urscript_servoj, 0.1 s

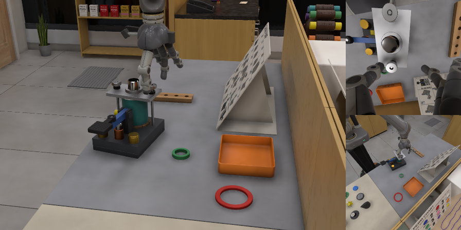R joints -20 38 12 88 -25 62 -57, 599 293 183, 1 2 -100, 27 96 2, 98, tips 0 -63 176, 30 123 159, 0 58 178, -30 124 158. Torso joints 853. Base. Camera 812 -892 625, -12 90 -42, 99 13 -2
servoj([-0.3437, 0.6697, 0.2099, 1.5427, -0.4408, 1.0892, -1.0009])
rq_move(91)
set_thumb([0.000, -0.063, 0.176])
set_index([0.030, 0.123, 0.159])
set_middle([0.000, 0.058, 0.178])
set_ring([-0.030, 0.124, 0.158])
set_torso([0.853])
set_base([0.000, 0.000, 0.0000])

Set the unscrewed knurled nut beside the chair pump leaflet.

servoj([-0.3201, 0.6412, 0.2110, 1.5896, -0.4326, 1.0674, -1.0130])
rq_move(93)
set_thumb([0.000, -0.061, 0.176])
set_index([0.030, 0.125, 0.156])
set_middle([0.000, 0.059, 0.178])
set_ring([-0.030, 0.125, 0.157])
